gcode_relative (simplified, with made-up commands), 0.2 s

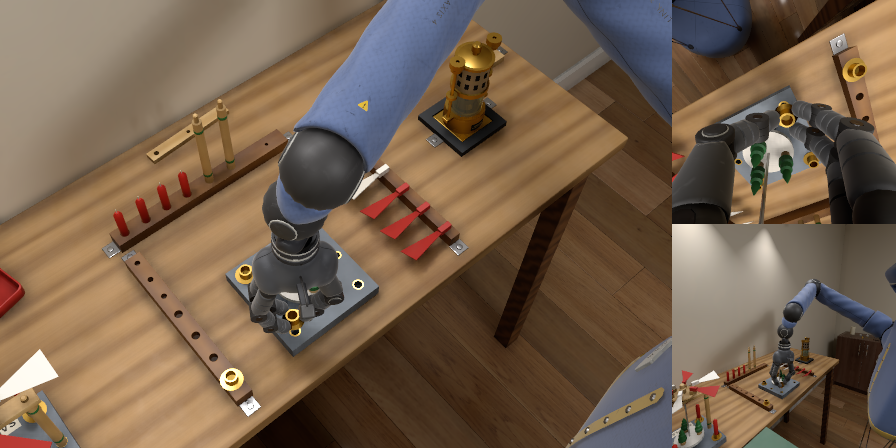R 578 138 932, 3 4 -100, 65 76 4, 12, tips 0 -16 176, 15 19 179, -15 18 179. Base. Camera 193 506 1972, 35 -42 -84, -76 -64 0

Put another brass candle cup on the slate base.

G91 G1 X-1.4 Y-1.6 Z-15.2 A-0.1 B0.1 C-0.3 S0.0
